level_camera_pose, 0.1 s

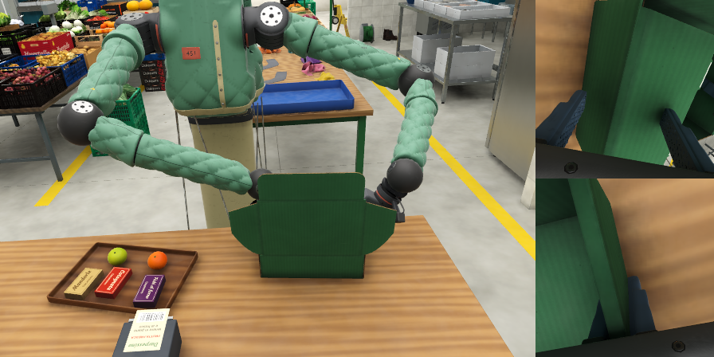R -55 760 939, -2 97 -22, -100 0 8, 9. L 207 691 928, -54 84 4, -84 -54 6, 78. Base. Camera 778, -3 48 88, 100 6 0
R486690485498597478400500508009 L552673482446584504416446506078 B500500500

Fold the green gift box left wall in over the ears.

R487693485499597476400501507000 L549677482456590502410456506079
